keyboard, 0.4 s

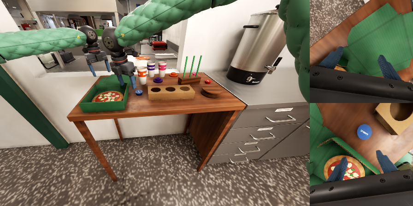R -143 249 501, 9 99 12, 86 -1 -50, 73. L -353 247 676, 6 100 -2, 64 -2 77, 89. Base. Head 2 36. Camera 334, 0 60 80, 100 0 0

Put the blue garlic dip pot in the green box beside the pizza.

R> d31 f18 w27 i1 e9 l1 x7 L> a25 f18 w35 i2 e34 j1 x3
